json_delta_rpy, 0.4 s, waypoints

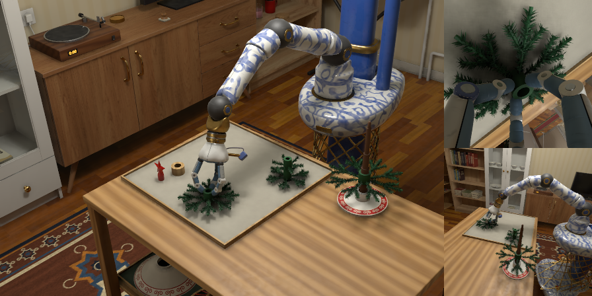R 738 -109 50, 43 5 -90, 90 10 43, 23, tips 0 -14 143, 20 8 145, -21 8 145. Base. Camera 1951 726 1123, -71 -46 -53, -51 86 -5

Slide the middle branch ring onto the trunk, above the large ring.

{"arm": {"position": {"x": -49.9, "y": 93.7, "z": 111.8}, "rotation": {"roll": 0.1, "pitch": 0.9, "yaw": 2.4}, "grip": 0.06, "thumb": {"thumb_x": 0.0, "thumb_y": 4.1, "thumb_z": -2.1}, "index": {"index_x": -14.9, "index_y": -3.0, "index_z": -7.0}, "middle": {"middle_x": 15.0, "middle_y": -4.0, "middle_z": -6.0}}, "base": {"forward": -0.1, "left": -0.1, "turn_left": 0.0}}
